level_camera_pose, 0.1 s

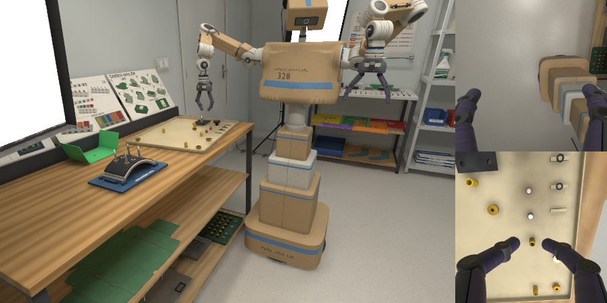R -133 333 1466, 0 100 0, 90 0 -44, 27, tips 0 -23 146, 0 21 147. L 526 200 1000, 0 100 0, -90 0 44, 126, tips 0 75 146, 0 -74 147. Base. Camera 485, -1 38 93, 100 2 0
R467583617500600500590500456027t500500500i500500500 L631550500500600500410500544126t500500500i500500500 B500500500

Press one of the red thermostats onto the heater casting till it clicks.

R467591617500600500590500456027
